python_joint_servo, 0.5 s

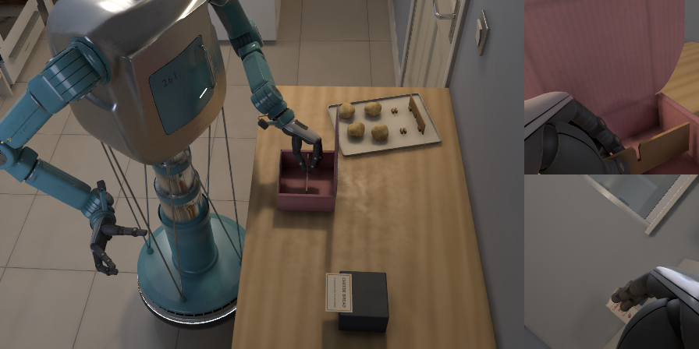R joints -46 29 -16 102 68 73 51, 223 -376 137, 98 12 15, 11 -99 8, 96, tips 15 -12 123, 21 106 124, 4 106 125. L joints -1 26 -38 115 -18 -59 91, 408 130 59, 31 -41 -86, -87 -48 -8, 0, tips 15 -40 124, 21 -54 125, 4 -53 125. Torso joints 441. Base. Camera 987 -801 1309, -41 51 -76, 82 57 -5
right.servo_j([-0.804, 0.504, -0.278, 1.784, 1.186, 1.279, 0.886])
right.gripper.move(0.096)
right.move_thumb(0.015, -0.012, 0.123)
right.move_index(0.021, 0.106, 0.124)
right.move_middle(0.004, 0.106, 0.125)
left.servo_j([-0.010, 0.451, -0.664, 2.006, -0.316, -1.031, 1.582])
left.gripper.move(0.000)
left.move_thumb(0.015, -0.040, 0.124)
left.move_index(0.021, -0.054, 0.125)
left.move_middle(0.004, -0.053, 0.125)
torso.move(0.441)
base.move(0.000, 0.000, 0.000)

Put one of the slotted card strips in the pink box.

left.servo_j([-0.022, 0.432, -0.666, 1.923, -0.355, -0.954, 1.611])
left.move_thumb(0.016, -0.050, 0.121)
left.move_index(0.020, -0.048, 0.123)
left.move_middle(0.004, -0.049, 0.123)
